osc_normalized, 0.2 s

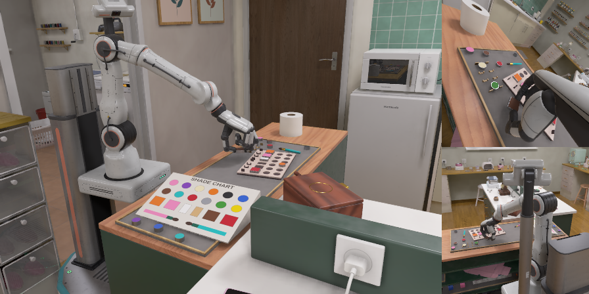R 553 152 30, 0 0 -100, 91 41 0, 13, tips 24 41 154, 25 90 156, 9 61 95, -14 57 85, -30 57 76. Base. Camera 1099 -1121 535, -42 85 -33, 90 43 -4

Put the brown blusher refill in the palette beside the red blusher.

[0.185, -0.154, 0.033, 0.004, 0.001, -0.153, 1.00, 0.000, 0.000, 0.000, 0.000, 0.000, 0.000, 0.000, 0.003, -0.012, -0.003, 0.002, -0.008, -0.001, 0.003, -0.009, 0.000, 0.000, 0.000]
